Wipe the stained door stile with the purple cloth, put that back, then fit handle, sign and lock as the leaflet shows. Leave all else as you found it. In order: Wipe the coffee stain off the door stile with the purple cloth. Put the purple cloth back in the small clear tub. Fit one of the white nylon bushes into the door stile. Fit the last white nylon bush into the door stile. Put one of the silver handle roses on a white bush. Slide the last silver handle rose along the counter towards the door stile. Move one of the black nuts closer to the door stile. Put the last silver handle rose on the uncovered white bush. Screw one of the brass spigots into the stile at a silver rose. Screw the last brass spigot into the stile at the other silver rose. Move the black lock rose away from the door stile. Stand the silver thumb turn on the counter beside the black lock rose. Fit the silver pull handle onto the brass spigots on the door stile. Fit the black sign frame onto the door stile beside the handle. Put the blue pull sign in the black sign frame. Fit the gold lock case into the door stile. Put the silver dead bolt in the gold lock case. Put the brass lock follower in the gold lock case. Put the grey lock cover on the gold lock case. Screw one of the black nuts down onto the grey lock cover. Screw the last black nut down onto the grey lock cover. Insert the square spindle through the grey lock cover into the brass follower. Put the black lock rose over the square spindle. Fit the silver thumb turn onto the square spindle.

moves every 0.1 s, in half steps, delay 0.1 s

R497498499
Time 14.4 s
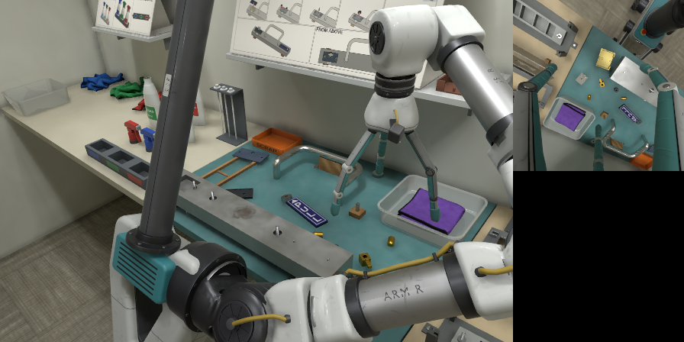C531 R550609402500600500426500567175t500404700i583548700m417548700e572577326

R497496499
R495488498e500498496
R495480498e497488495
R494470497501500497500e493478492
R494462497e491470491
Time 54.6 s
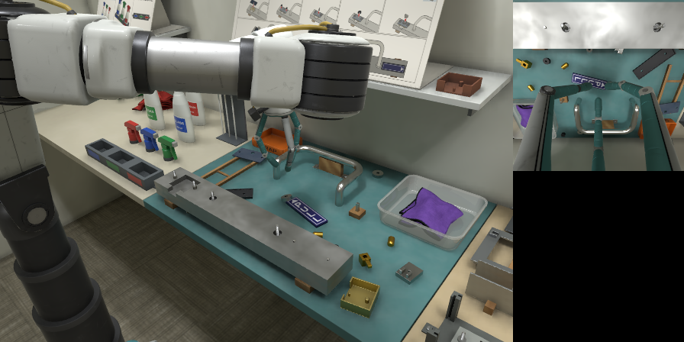C531 R504625467502600502472499596029t500479699i518511699m482510699e517539377

R475498504497500504500
hold
hold
hold
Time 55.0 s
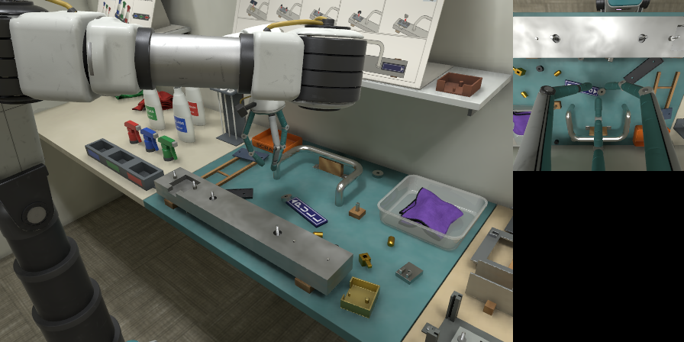C531 R500625468500600500472500596029t500479699i518511699m482510699e517538379

hold
hold
hold
R498498501
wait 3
R497498499 B497501500
B486501500
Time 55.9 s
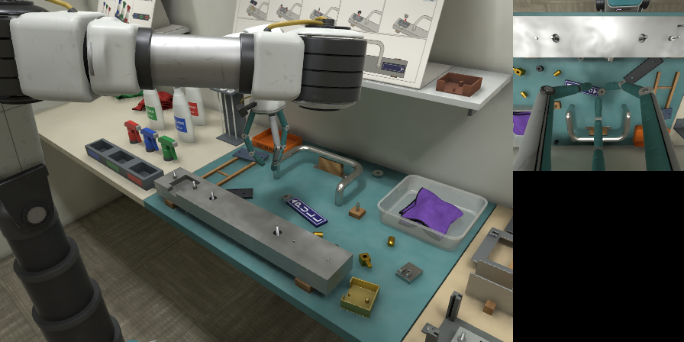C531 R500625468500600500472500596029t500479699i518511699m482510699e517538379

B472501500
B458501500
B448502499
B441502499
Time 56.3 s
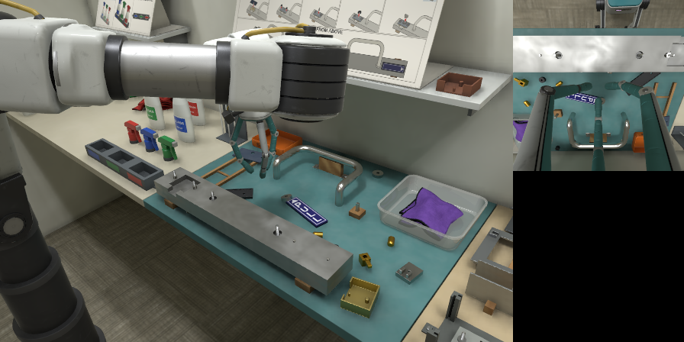C531 R491625458500600500472500596029t500479699i518511699m482510699e510538371

B439502499
B440502500
B446502500
B455502499
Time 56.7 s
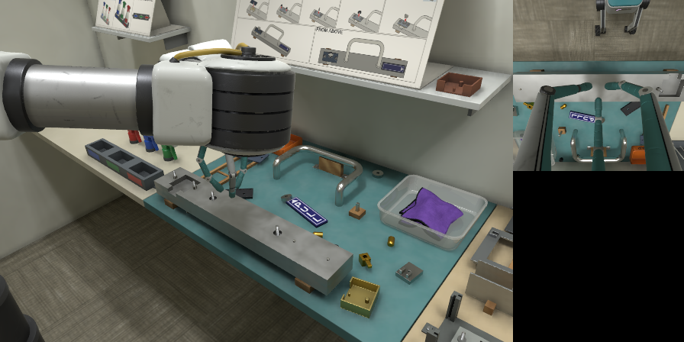C531 R472625438500600500472500596029t500479699i518511699m482510699e488538349

B468501499
B483501500
hold
hold
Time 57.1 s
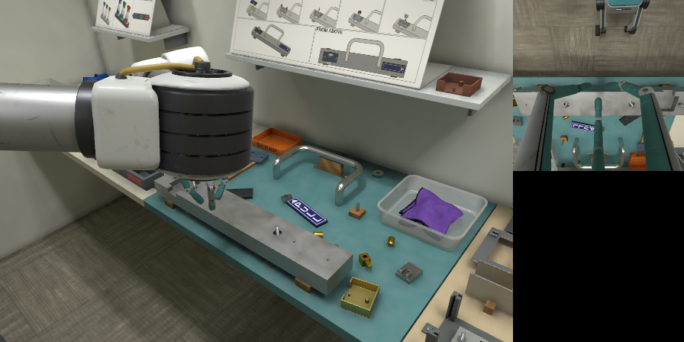C531 R466625431500600500473500596029t500479699i518511699m482510699e482538343

hold
hold
hold
hold
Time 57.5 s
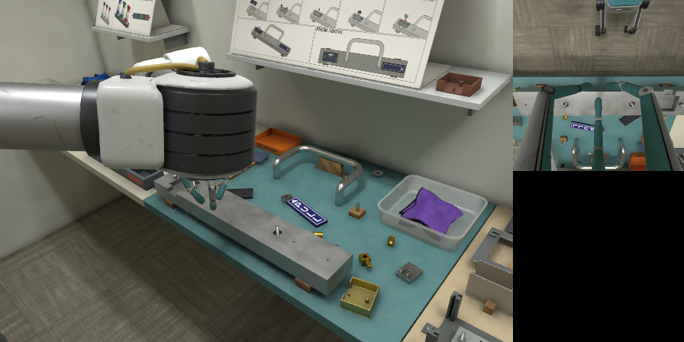C531 R466625432500600500473500596029t500479699i518511699m482510699e482538343

hold
hold
hold
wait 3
R494508497508500493500t500505500i496497500m504498500
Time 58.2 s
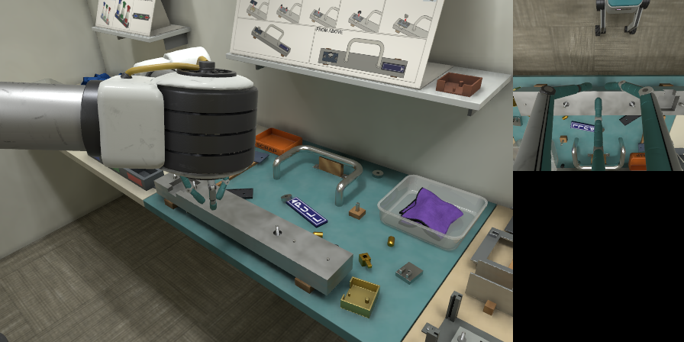C531 R466625432500600500473500596029t500479699i518511699m482510699e482538343

R493520495515500485500t500511500i491495500m509495500
R489540488527500474500t500504499i494496499m506497499
R487554484535500465500t500516494i480488492m521488492
R481564483542500459500t500503500i498499500m502499500
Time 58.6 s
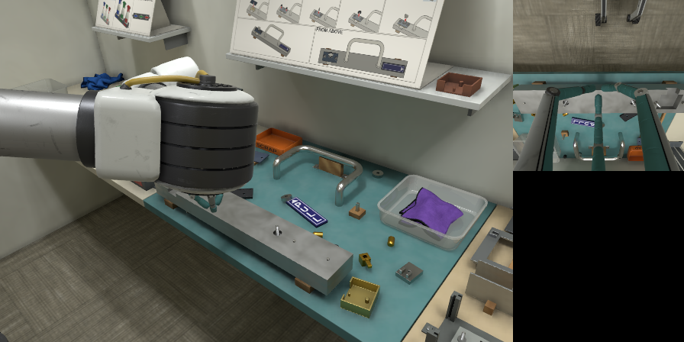C531 R466630431509599509472494596012t500487698i510506698m489506698e482541339

R480566484547500456500t500506498i492496497m508496497
R479566486549500455500t500509497i487493495m513493495
R483564489548498454500t500499501i500500501m500500501
R486556492548498454500t500498502i500501501m500500501
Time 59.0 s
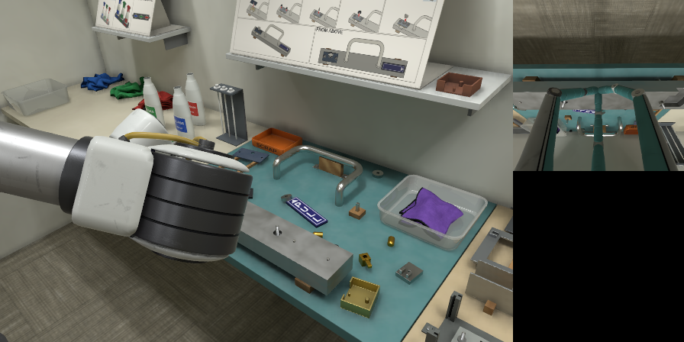C531 R465640430532589532469477592000t500494697i504502697m496502697e479552328

R488550495548498454500t500496502i504503502m496503502e464576463
R489544497549498455500e462572473
R492542498549498453500e462572484
R493540499549498453500e460574497
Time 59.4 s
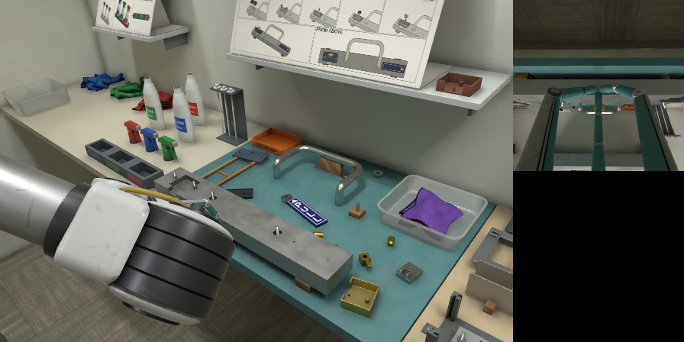C531 R466648431552567553461463585007t500490699i508505699m492505699e473565322

R494540501548498454500
R495534503542498461500
R495528503536498466500
R495518503526498477500
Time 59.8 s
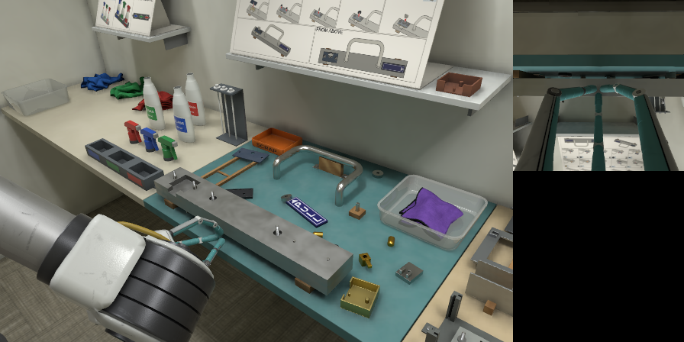C531 R466653432566534567450453573008t500489699i509505699m491505699e465580324

R496512500516498484500
R498504501509500491500
hold
R498498501
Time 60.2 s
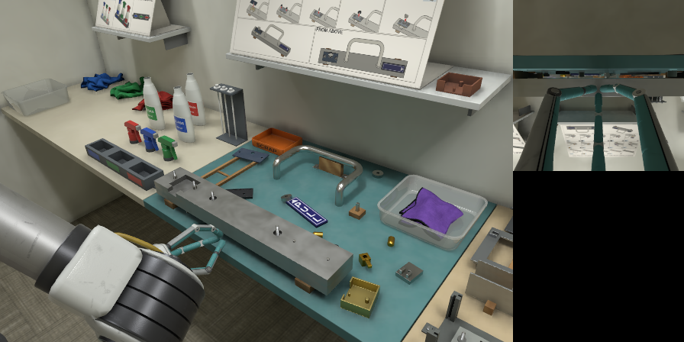C531 R466654432567524570446452569007t500489699i509505699m491505699e462584326

hold
hold
Rm487507500
Ri501500501m481511504
Rm479512505
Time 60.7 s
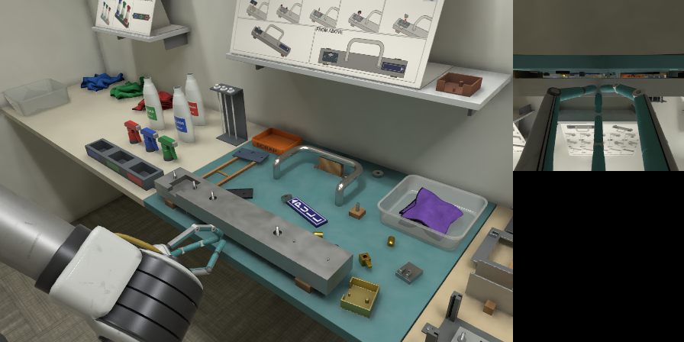C531 R466654432567524570446452569013t500489699i509505699m484509699e462584326

Rm479513503
Rm478513501
Rm478513500
Rm478513498
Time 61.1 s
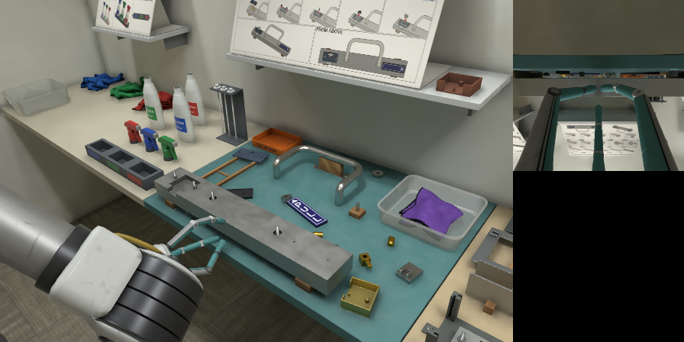C531 R466654432567524570446452569033t500489699i510505700m459524704e462584326

Rm479512497
Rm483509498
Rm488506499
Rm491505499
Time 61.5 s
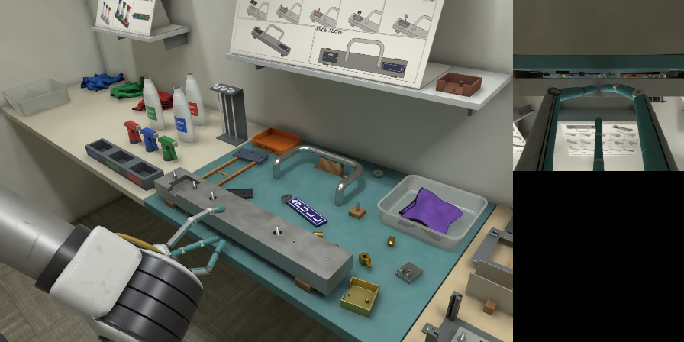C531 R466654432567524570446452569056t500489699i510505700m430540702e462584326

Rm491505499
Rm492505498
Rm494504499
Rm497502499
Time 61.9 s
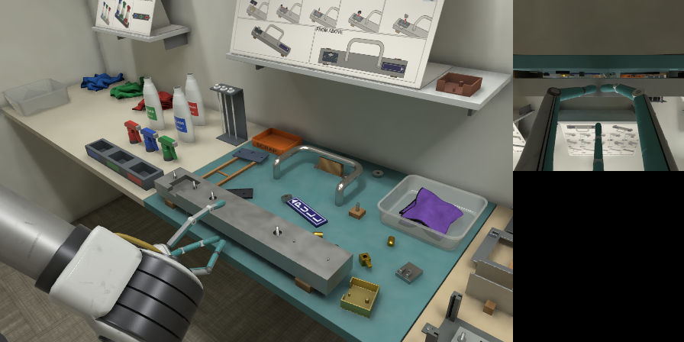C531 R466654432567524570446452569064t500489699i510505700m419547700e462584326

hold
R499498498
hold
hold
hold
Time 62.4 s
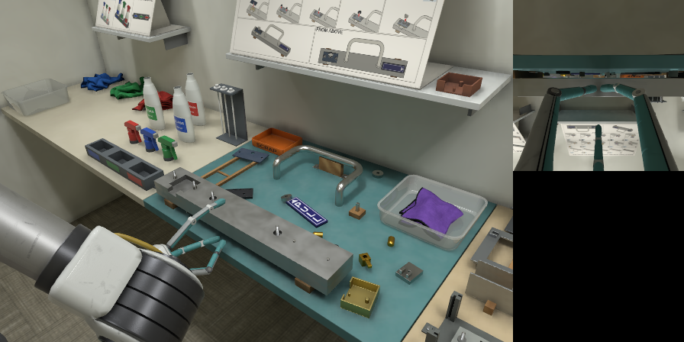C531 R466654432567524570446452569066t500489699i510505700m417548699e462584326

R514498483
R532496467
R561496441498500501500e524450448
R581494424e529434436
R587494421e526432436
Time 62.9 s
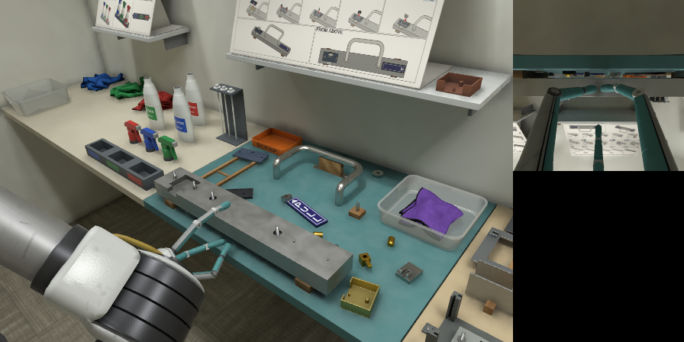C531 R473654426567525570446452569066t500489699i510505700m417548699e465578319

R576496427499500503500
R555496447
R535496465
hold
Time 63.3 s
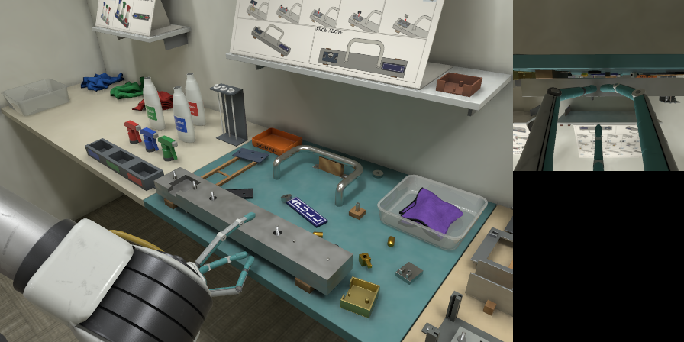C531 R485654415567526570447451569066t500489699i510505700m417548699e467570311

R507496492
hold
hold
hold
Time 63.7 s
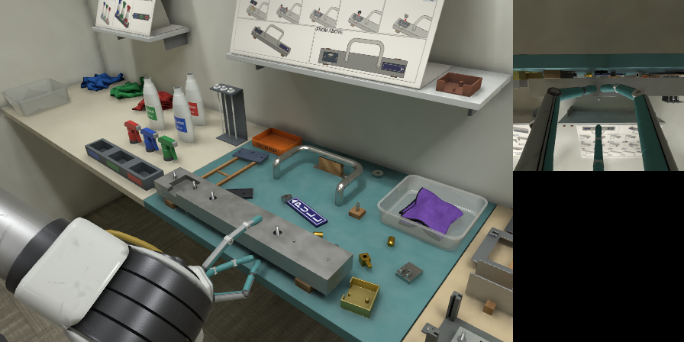C531 R487654413567526570447451569066t500489699i510505700m417548699e467569310

hold
R495514503
R492532507498500501500
R497542515
R506538524496498502500
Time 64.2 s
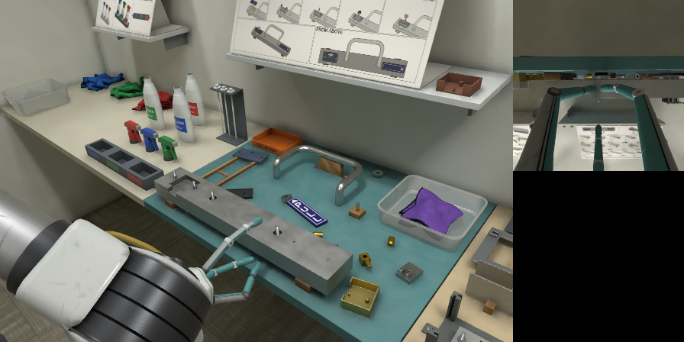C531 R486657414567526570447452569066t500489699i510505700m417548699e467572312

R521524534
R534512541498500501500e507504530
R539502542e509498529
R541498542e510496527
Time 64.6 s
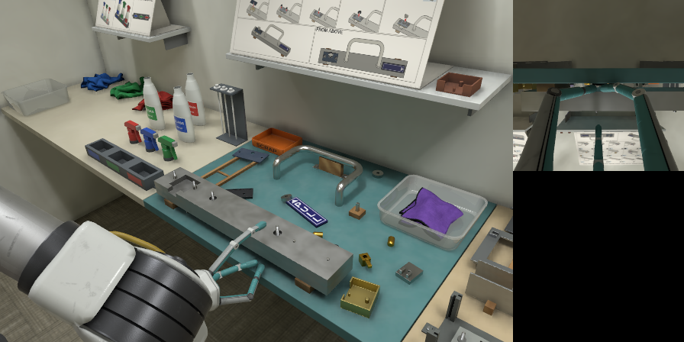C531 R490661419566527570447452570065t500489699i509505700m417548699e467574317

R541498537i502499500e507496521
R539498534i503499500e506498519
R539498529i505499500e505498518
R537498530i506498500e505498518
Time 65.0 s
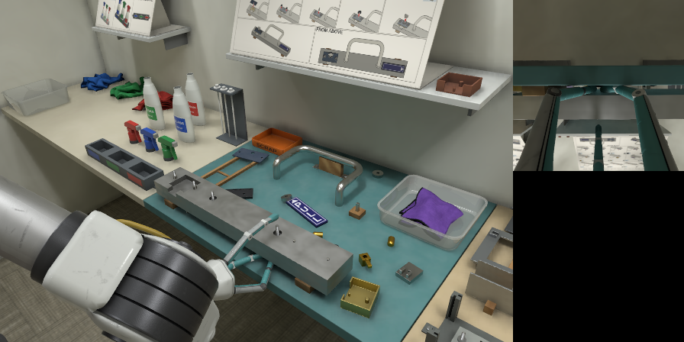C531 R496661425567528569447452570065t500489699i508506699m417548699e468573320

R537498530i507498500e506498519
R534500529i507497501
R533500527i507496502
R529500528501500497500
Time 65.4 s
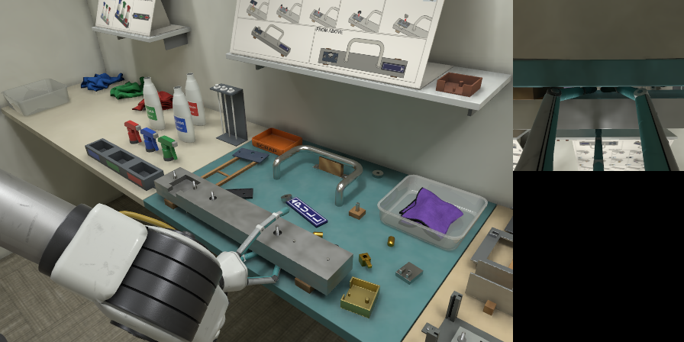C531 R503661430566528569447451570066t500489699i510506699m417548699e469573324

R521500523503500496500i506495502
R514502517503500494500i504494502
R511502512503500494500i504495501
R507502510505500493500i503496500
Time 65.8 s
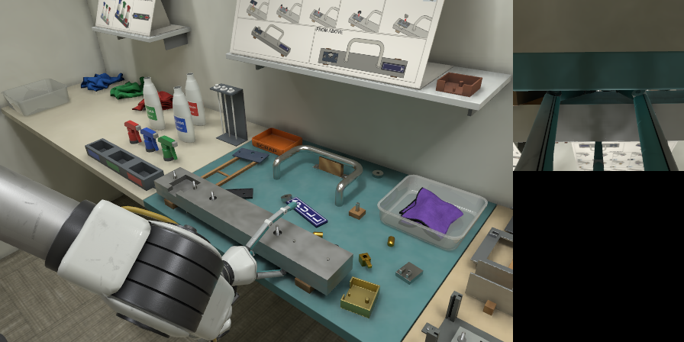C531 R507661434567526570446451569065t500489699i510504701m417548699e469574326

R506500506i504498499
Ri505499498
Ri506501499
Ri508503500
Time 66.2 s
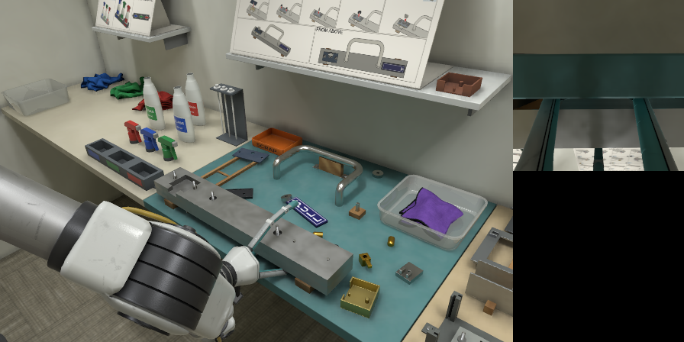C531 R508661435567523571445451568064t500489699i508503698m417548699e468575327

Ri509505502
Ri510505504
Ri508503504
Ri505500504
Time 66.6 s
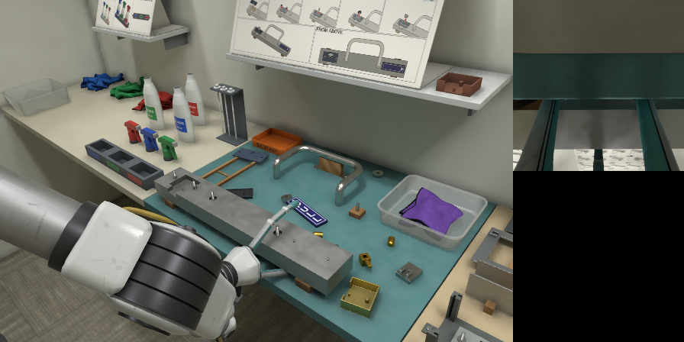C531 R509661435567523571445451568068t500489699i511508700m417548699e468575327

R488500495i503496503
R479500482i502493502
R467500468t500500501i501491500
R455500456i500491496
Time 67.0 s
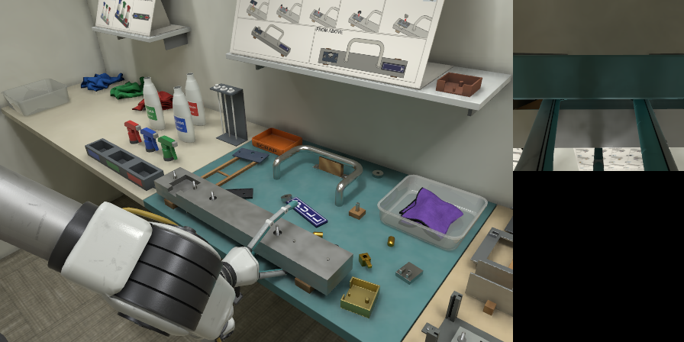C531 R508661434567522571445451568067t500489699i510507702m417548699e468576327

R449500448i504494496e497496470
R445500446i507500497
R443500442i510505499
R441500441i512508501
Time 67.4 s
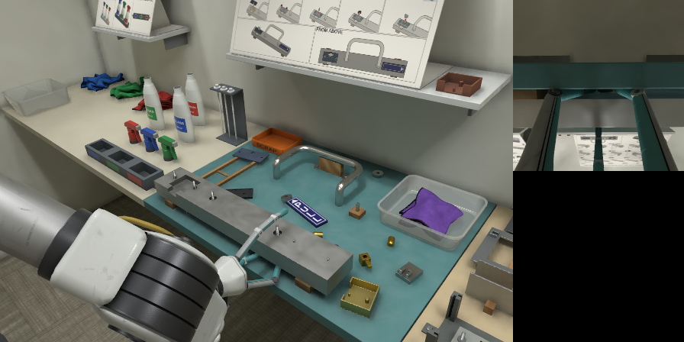C531 R500661426567523570445451568064t500489700i508502697m417548699e467575321

R440500439i513509504
R441500441i507503504
R450488450497500499500i500495503e497488470
R463468466496500502500i495489502
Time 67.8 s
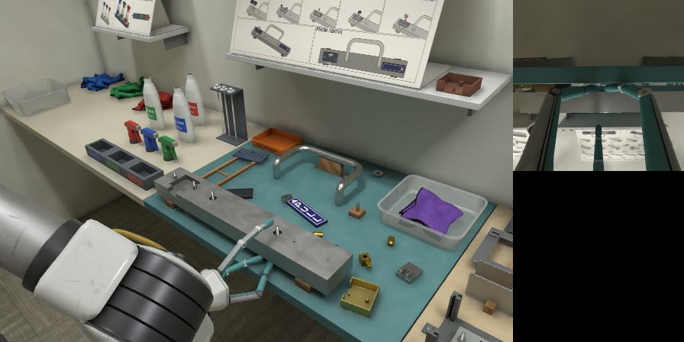C531 R492661418567523570446451568072t500489700i516512700m417548699e466575316

R479452482496500502500i491490500
R488454491496500502500i495498499
R493466495i498502498
Ri501504499
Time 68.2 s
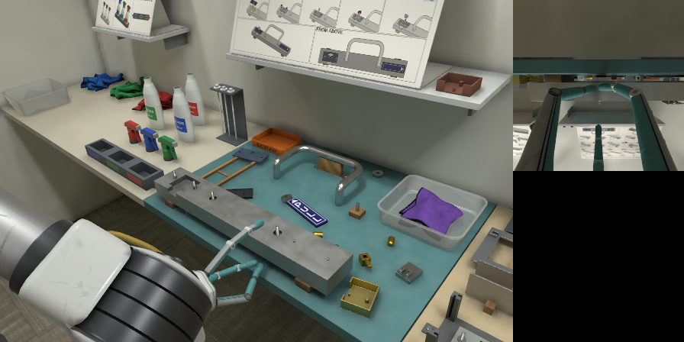C531 R487656413567525570446452569064t500489700i509501701m417548699e467570311

hold
R498498501500500500500
R498498501
hold
hold
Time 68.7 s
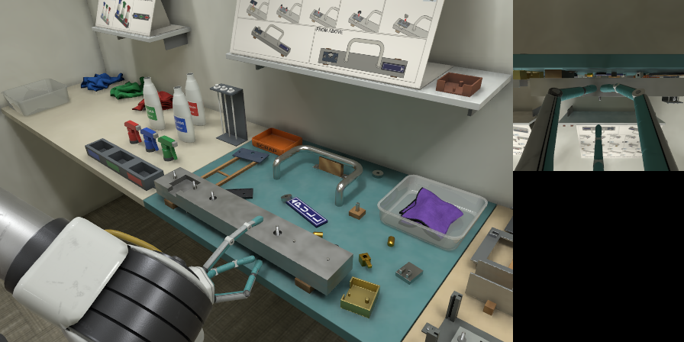C531 R487654413567526570446452569066t500489700i510505700m417548699e467569310

R487506509
R475514521502500499500
R464522531
R458524536504500498500
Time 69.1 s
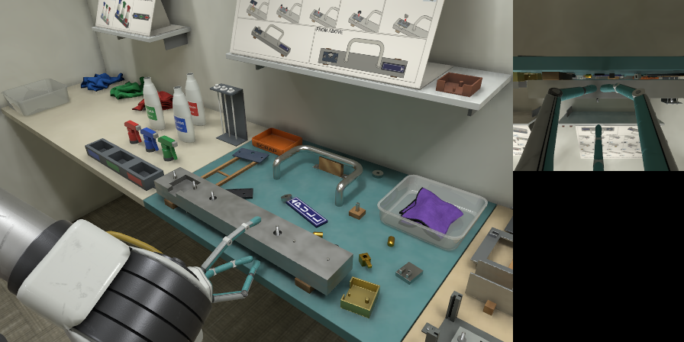C531 R485655415567526570446452569066t500489700i510505700m417548699e467570311

R458526539503500496500
R458526539e487540543
R475520538
R494512535
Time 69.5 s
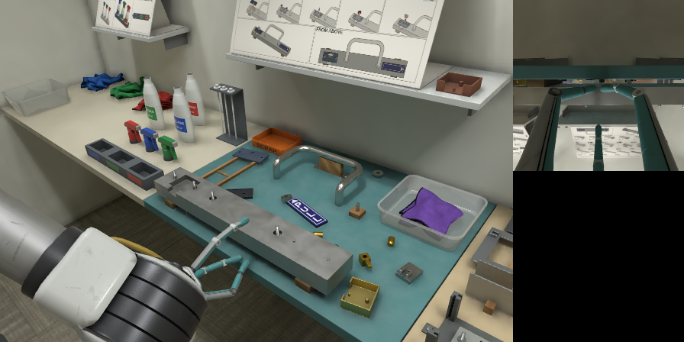C531 R479660421567524570446451568066t500489700i510505700m417548699e464578317

R514504534
R521500530
R523498530
R525498530
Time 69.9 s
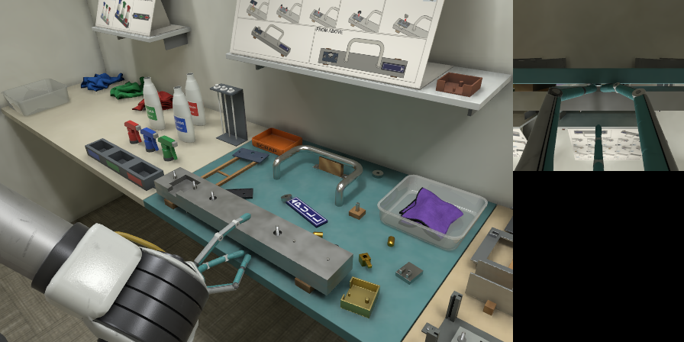C531 R481661427567524570446452568066t500489700i510505700m417548699e464580323

R525496530
R527498529i502499500
R528498530i503498500
R528498530i504498500
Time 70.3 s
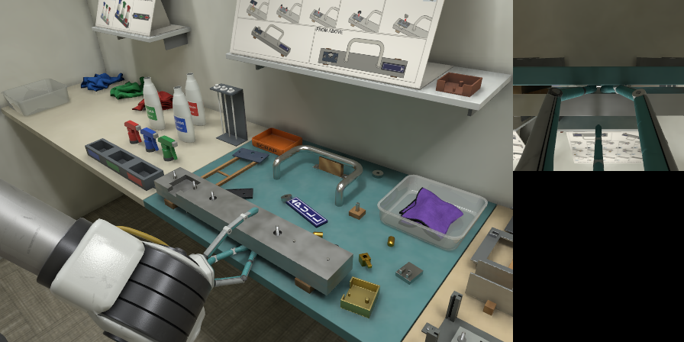C531 R485661431567524570446451568065t500489700i508506699m417548699e465580325

R525498530i506497500e505498522
R525498530i507497500e506496524
R525500530i507498501
R526500531i508498502
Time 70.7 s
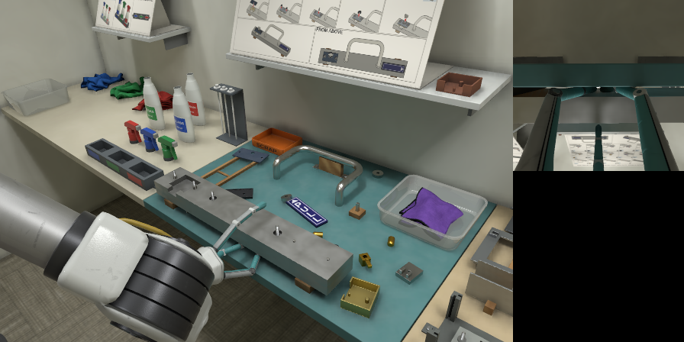C531 R490661436567524570446451568065t500489700i509505699m417548699e465580328

R527500529i507499503
R525500530i507499503
R522500527501500497500i505498503
R518502524i503497501
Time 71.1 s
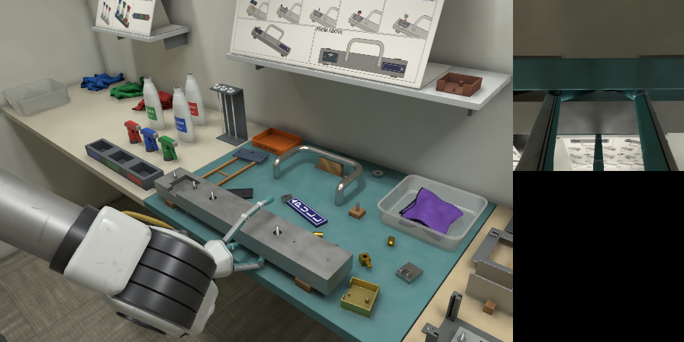C531 R495661442567524570446451568067t500489700i511506701m417548699e466580332

R513502520i501496499
R511500519i500496497
R505500513i500497496
Ri502498497
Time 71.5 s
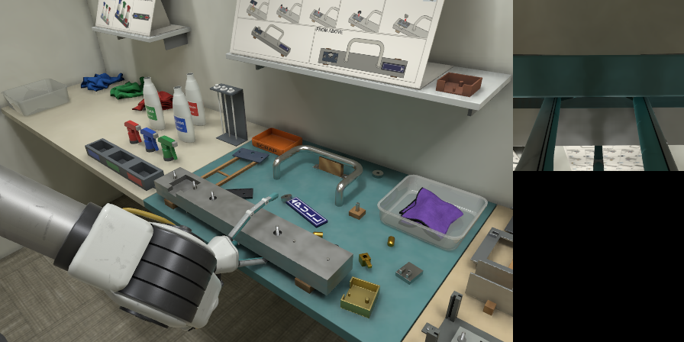C531 R497661445567523570445451568063t500489700i507503698m417548699e466580334

Ri505501499
Ri509503503
Ri510504505
Ri507503505
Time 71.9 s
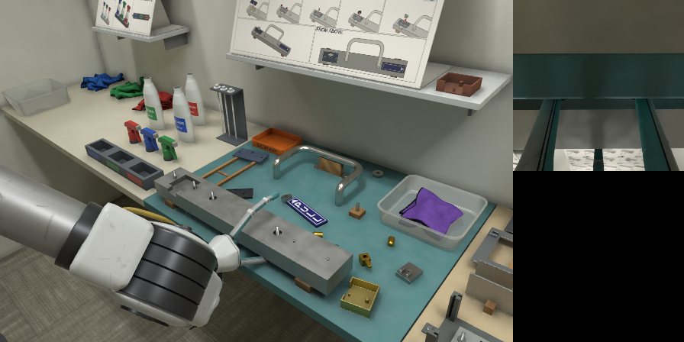C531 R498661445567523570445451568065t500489700i509506698m417548699e466580334

Ri506502504
Ri505500503
R492500493i504498502
R482500480i503495500
R472500465i502493498e500498479
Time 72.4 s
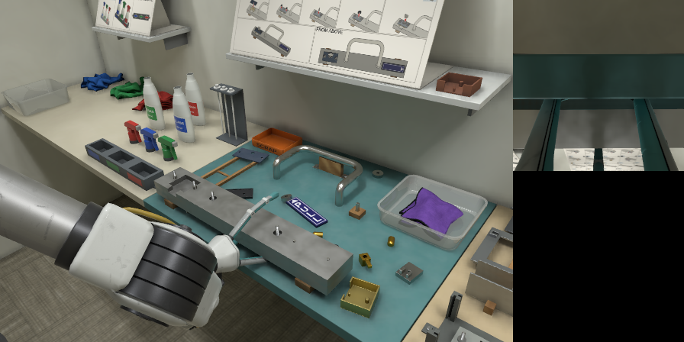C531 R497661445567523570445451568067t500489700i511508702m417548699e466580334

R459500454i502492496e501496472
R453500448i504493496e500498470
R449500448i505497497e496500468
R449500448i508500500e493502467
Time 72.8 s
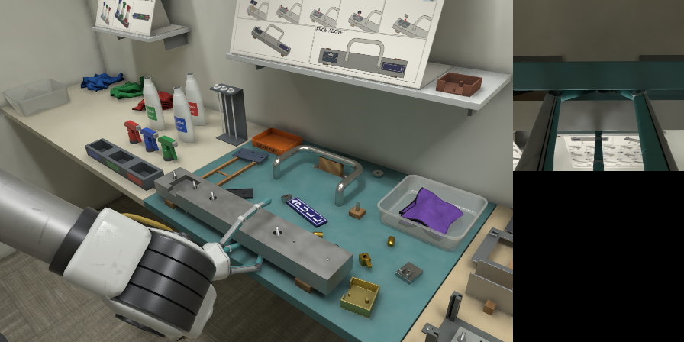C531 R492661438567523570446451568063t500489700i507502697m417548699e466580330

R446500447i511503504e492502468
R448502446i509503505e493504470
R446500447i505502504e491504471
R445494457i503499504e495502473
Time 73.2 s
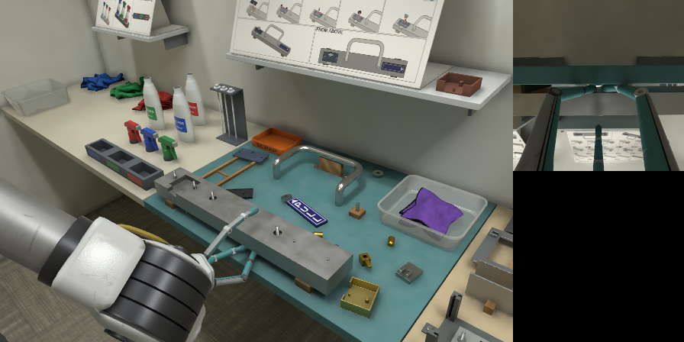C531 R483661429567523570446451568067t500489700i511508700m417548699e465580324

R442478473498500501500i502496503
R438462499496500502500i498496500
R433458523i496499497
R433464541496500502500
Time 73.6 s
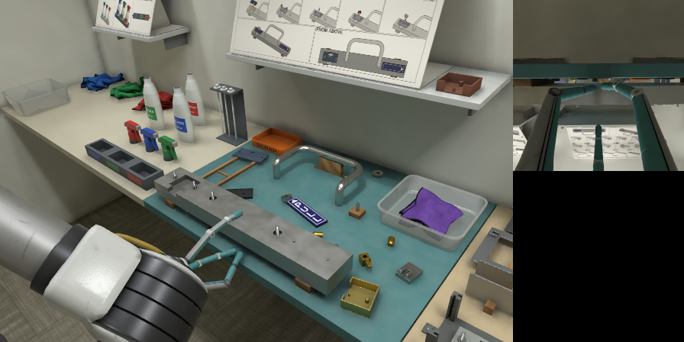C531 R475658426567525570446451569067t500489700i512504702m417548699e464580321

R435476552i499502498e490522535
R447484549
R459490538
R476494522
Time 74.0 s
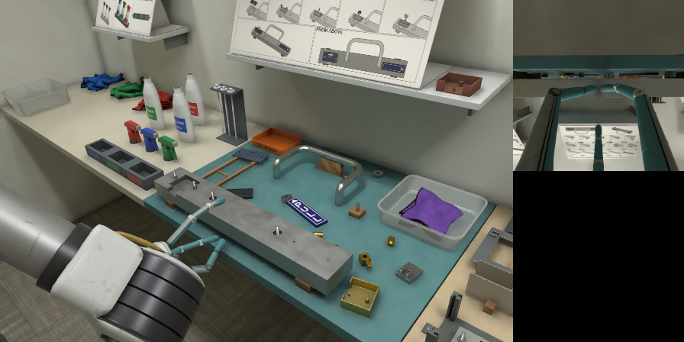C531 R464654434567526570446452569066t500489700i510506699m417548699e462584327

hold
hold
hold
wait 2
R498514501502500499500
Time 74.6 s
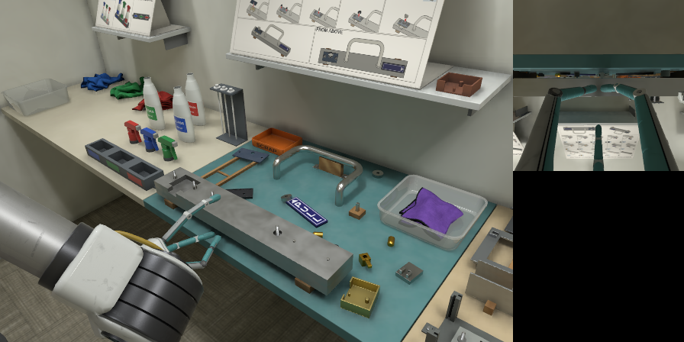C531 R463654436567526570446452569066t500489700i510506699m417548699e461585328

R498530501503500496500
R502540504
R507538510503500496500
R516526516
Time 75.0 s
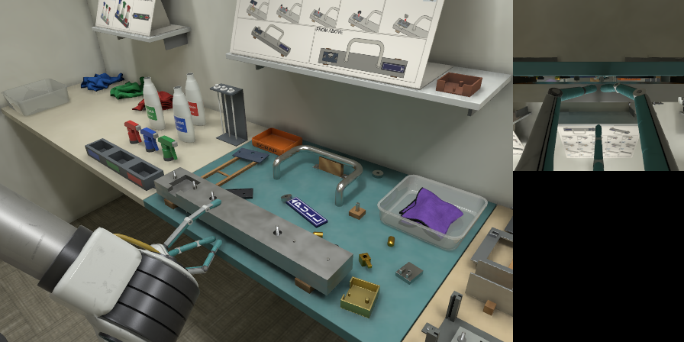C531 R464658436567524570446452569066t500489700i510506699m417548699e460587330

R520512523e502500520
R523502526e508494519
R524498528
R524498528
